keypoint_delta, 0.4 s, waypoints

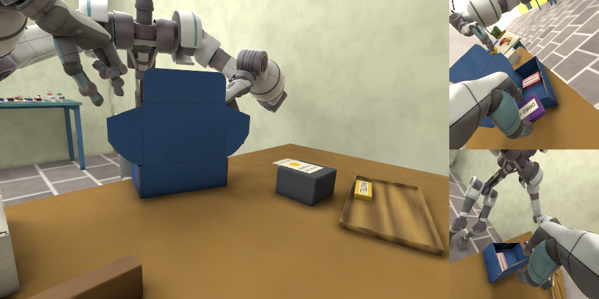R -243 19 541, 28 94 19, 33 -28 90, 23, tips 21 28 153, 22 88 155, 9 55 93. L 10 142 783, 11 99 -12, 75 0 66, 32, tips 22 -22 153, 22 -93 155, 9 -56 79. Base. Camera 276, 1 24 97, 100 -4 0

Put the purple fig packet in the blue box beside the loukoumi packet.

R500500500501499503498502495t500500500i500499500m500500500 L423511457486501480498501514t500491499i501509499m500500500 B500500500
